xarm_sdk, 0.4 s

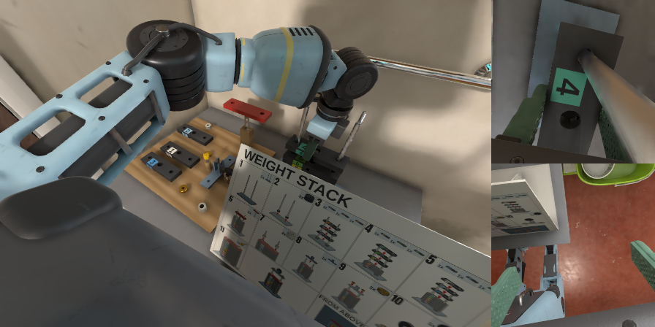R 280 -292 367, -1 0 -100, 0 -100 0, 110. L 583 42 164, 5 8 -100, 98 -18 4, 50. Base. Head 27 48. Camera 174 36 515, 60 30 -74, 45 -89 0
right.set_servo_cartesian([280.5, -291.9, 367.1, -179.8, 0.3, 0.0])
right.set_gripper_position(850)
left.set_servo_cartesian([583.3, 41.5, 163.9, 177.7, -5.0, 79.9])
left.set_gripper_position(386)
base.move(0.0, 0.0, 0.0)
head.move(27.0, 48.0)

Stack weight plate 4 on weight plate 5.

right.set_servo_cartesian([279.8, -292.0, 367.8, -179.8, 0.3, 0.0])
left.set_servo_cartesian([582.3, 41.2, 138.4, 177.6, -4.8, 79.9])
left.set_gripper_position(308)
base.move(0.0, 0.1, 0.0)
